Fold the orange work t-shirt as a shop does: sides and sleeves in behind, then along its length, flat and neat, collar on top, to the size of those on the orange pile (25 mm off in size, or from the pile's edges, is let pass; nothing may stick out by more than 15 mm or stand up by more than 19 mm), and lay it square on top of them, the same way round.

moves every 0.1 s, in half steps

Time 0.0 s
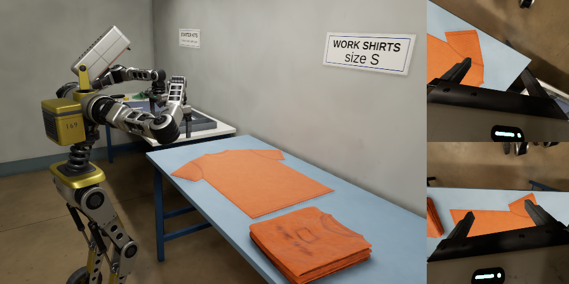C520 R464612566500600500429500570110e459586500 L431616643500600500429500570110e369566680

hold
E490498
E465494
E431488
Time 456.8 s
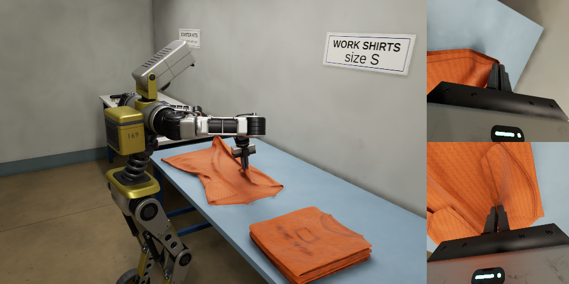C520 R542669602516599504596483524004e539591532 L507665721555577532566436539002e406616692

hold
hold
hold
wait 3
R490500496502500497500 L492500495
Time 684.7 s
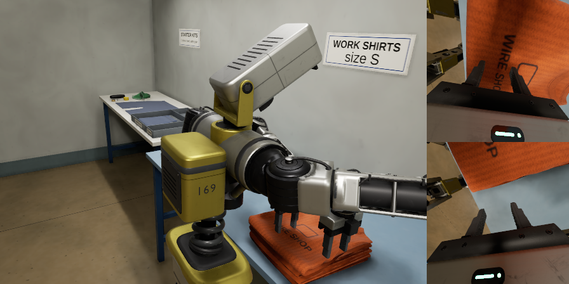C520 R586648424500600500589500545054e608570360 L563662468500600500589500546054e540595537

R516476465 L512500475
R513476466 L507500481
R513476466 L504504489
R512478468 L503512493
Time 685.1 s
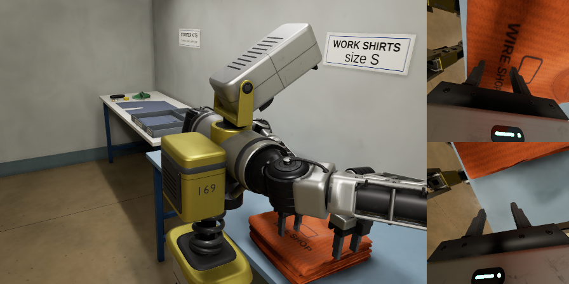C520 R589643416500600500589500545054e602569349 L564663465500600500589500546054e543596533

R512478468 L502518494
R512480468 L501524496
R509482471 L501526498
R505490483 L501518498
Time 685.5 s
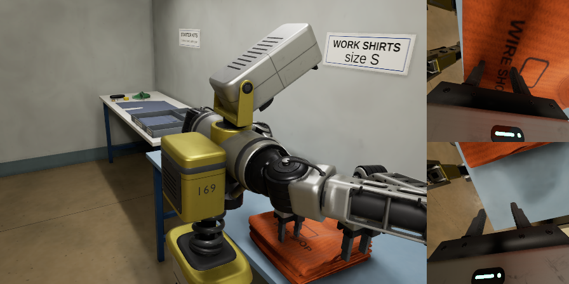C520 R591639410500600500589500545054e596569340 L565668464500600500589500546054e543599531

hold
hold
hold
L500502500
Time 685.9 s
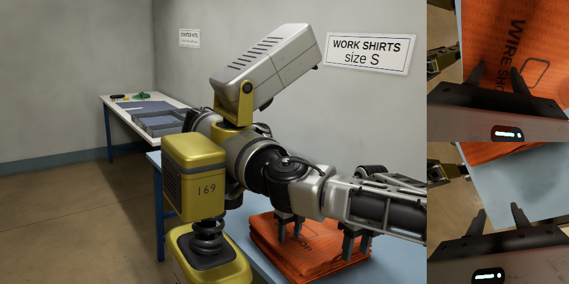C520 R591639410500600500589500545054e595569339 L565668464500600500589500546054e543599531

L500504500
L500506500
L500508500
L498508499
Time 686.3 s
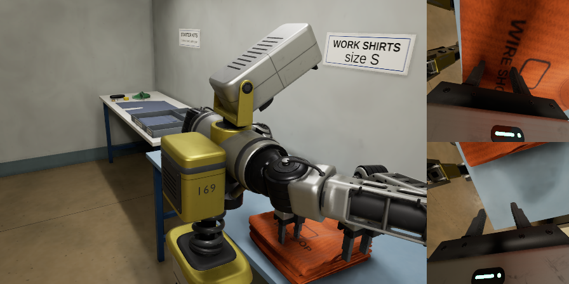C520 R591639410500600500589500545054e595569339 L565669464500600500589500546054e543600531

L498508499
R502500501
hold
hold
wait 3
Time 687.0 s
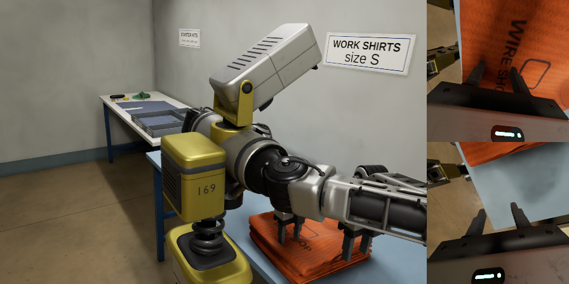C520 R591639410500600500589500545054e595569339 L565669464501600500589499546054e543600531

L500490500499500502540
L499478502499500504540
L501472503499500502540
L500466504500500500526
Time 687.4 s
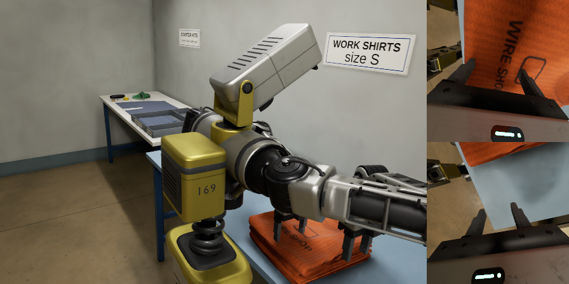C520 R592639410500600500589500545054e595569339 L565664464500600500589500546108e543598532

L500464504
L500464504499500502500
L499462513
L500460522
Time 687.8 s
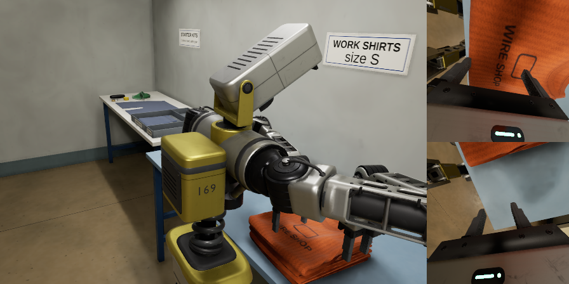C520 R592639410500600500589500545054e595569339 L565656466499600500589501546110e542594534

L498458532
L497456540
L496454548
L495456552
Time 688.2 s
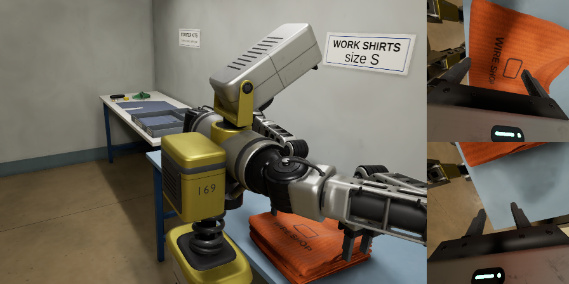C520 R592639410500600500589500545054e595569339 L564646476499600499589501546110e537587541

L495458556
L495460556
L495464552
L494468549
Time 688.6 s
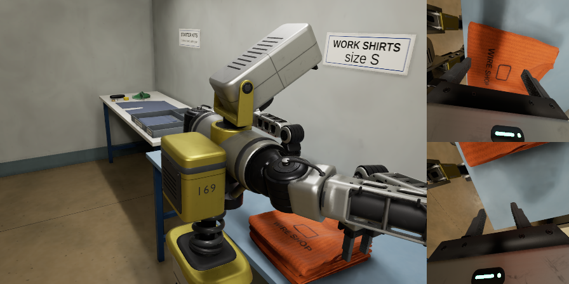C520 R592639410500600500589500545054e595569339 L563637487499600499589501546110e528582549

L494470547
L494472547e462478520
L495474545e462476520
L495476545e461484517
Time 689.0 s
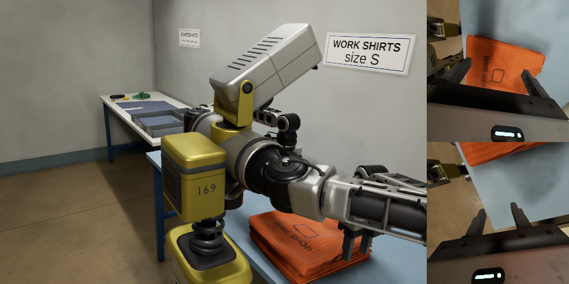C520 R592639410500600500589500545054e595569339 L562631498499600499589501546110e519577554

L493476546
L493476546
L493480546
L494482547
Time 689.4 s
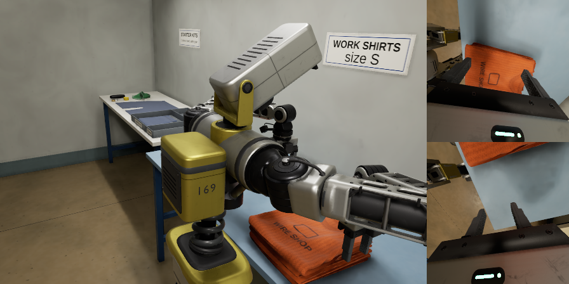C520 R592639410500600500589500545054e595569339 L560626508499600499589501546110e510575557

L492484548
L491486544
L495492528
hold
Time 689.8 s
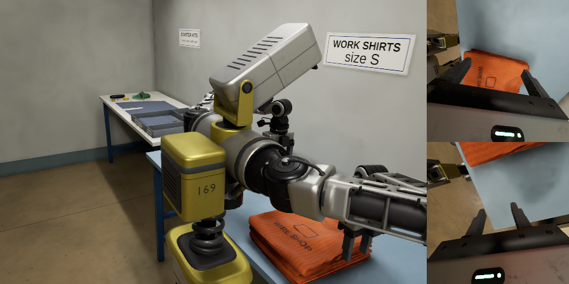C520 R591639410500600500589500545054e595569339 L559624516499600499589501546110e502575559

hold
hold
R501494498500500500540 L491498501
R501486496500500500540 L482498502
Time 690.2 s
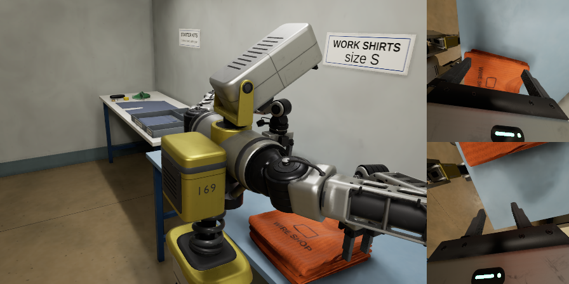C520 R592638410500600500589500545072e595569339 L558624516499600500589501546110e502575559

R501482496500500500540 L477496504
R501482496500500500523 L472496506
R501480496 L468496505
R504476495 L465496506
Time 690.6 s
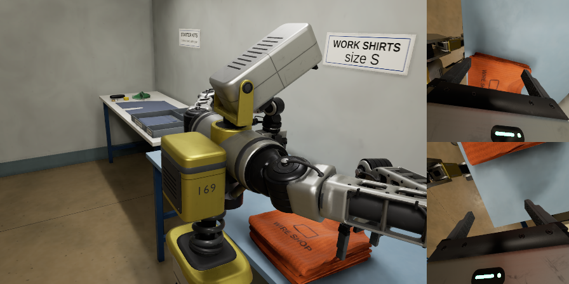C520 R592634409500600500589500545110e594568338 L551623517499600500589501546110e496575560

R505474493 L465496506
R505476493 L464496505501500498500
R502476494 L463496507
R502474494500498500500 L463496507
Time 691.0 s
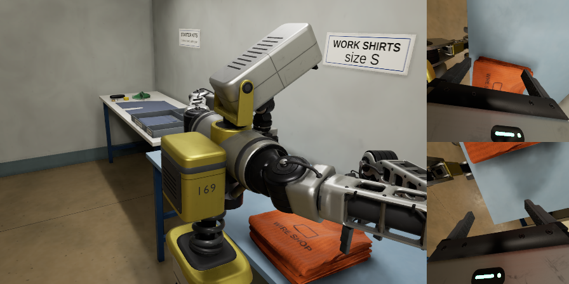C520 R593628407500600500589500546110e592568336 L543622518500600500589500546110e487575561

R504474495 L465496508
R504476495 L465496506
R504480495 L468496505
R504482495 L470496505502500501500
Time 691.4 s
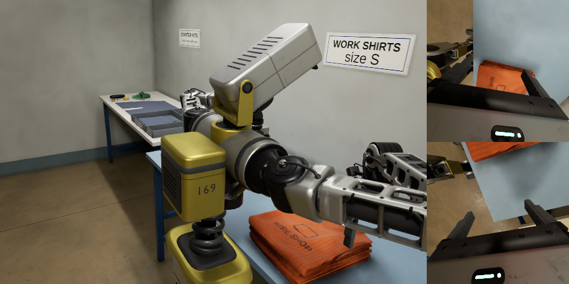C520 R594623406500600500589500546110e590567334 L536621519500600500589500546110e478575560

R502484494 L474496505
R501486496 L480498503
R501492498 L488500502
hold
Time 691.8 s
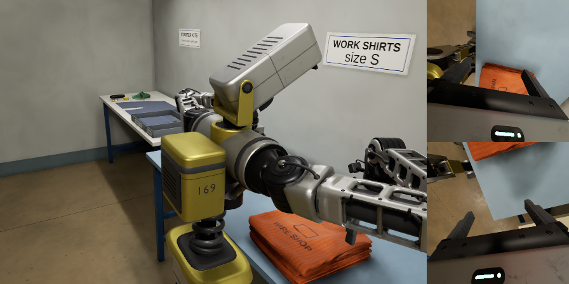C520 R594620406500600500589500546110e589567333 L533621520500600501589500546110e473575559

R502500501 L500500500
hold
hold
hold
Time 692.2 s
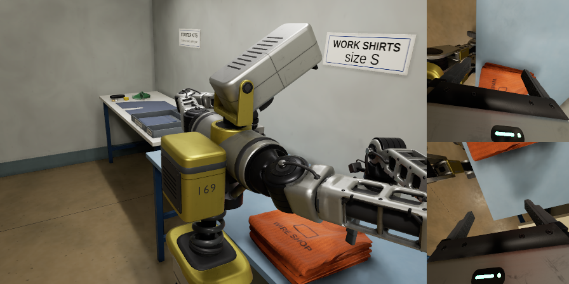C520 R594620406500600500589500546110e590567334 L533621520500600501589500546110e473575559

hold
hold
hold
hold
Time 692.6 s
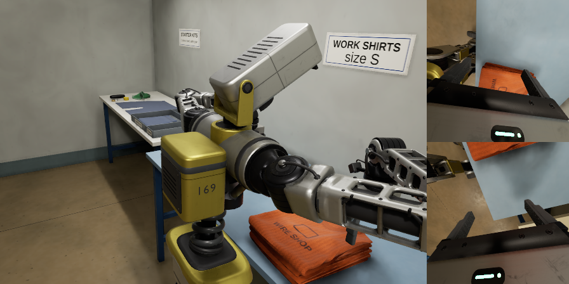C520 R594620406500600500589500546110e590567334 L533621520500600501589500546110e473575559

done
